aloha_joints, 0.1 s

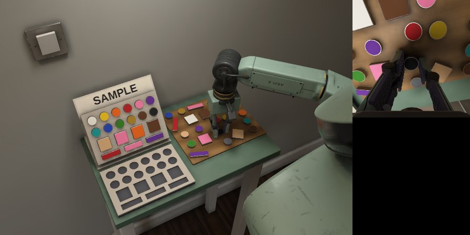R joints 77 98 -83 118 -80 93 -120, 630 -127 28, 0 0 -100, -32 -95 0, 24. Torso joints 560. Base. Camera 63 354 833, 61 -35 -72, -51 -86 -1
[1.350, 1.708, -1.446, 2.063, -1.390, 1.616, -2.093, 0.20, 0.560, 0.000, 0.000, 0.000]

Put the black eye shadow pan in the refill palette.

[1.350, 1.712, -1.439, 2.061, -1.383, 1.620, -2.094, 0.15, 0.560, 0.000, 0.000, 0.000]
